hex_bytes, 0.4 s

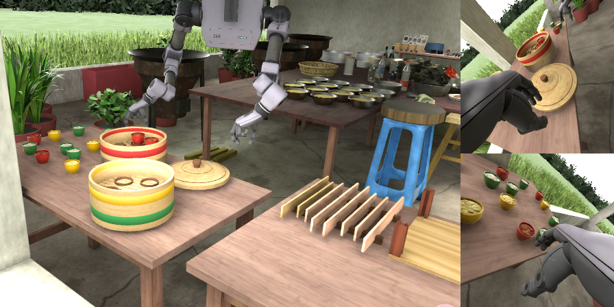R -443 630 2035, 0 100 0, -100 0 -6, 81, tips 15 -1 124, 25 94 126, 5 95 126, -11 40 66, -27 38 59. L 83 524 1551, 0 100 2, 99 0 -11, 32, tips 15 -23 124, 23 -71 125, 5 -70 125, -11 -40 66, -27 -38 59. Base. Camera 711, 2 35 94, 100 -5 0

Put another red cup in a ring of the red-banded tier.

80080080080080080027F800800800800800800800800800800800800800800800800800800800800800A9680080080080080080080080080080080080080080080055E32BA98
